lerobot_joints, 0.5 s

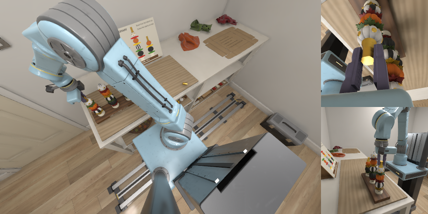R joints -38 29 -3 98 -15 63 121, 477 297 228, 0 0 -100, 97 -23 0, 17. Torso joints 553. Camera -8 147 701, 37 -27 -89, -58 -81 0
{"j1.pos": -38.0, "j2.pos": 28.9, "j3.pos": -3.4, "j4.pos": 97.7, "j5.pos": -15.2, "j6.pos": 62.8, "j7.pos": 120.5, "grip.pos": 23, "t1.pos": 553.2}

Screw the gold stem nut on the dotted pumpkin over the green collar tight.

{"j1.pos": -38.8, "j2.pos": 28.9, "j3.pos": -4.6, "j4.pos": 97.8, "j5.pos": -14.3, "j6.pos": 62.7, "j7.pos": 125.3, "grip.pos": 14, "t1.pos": 553.1}
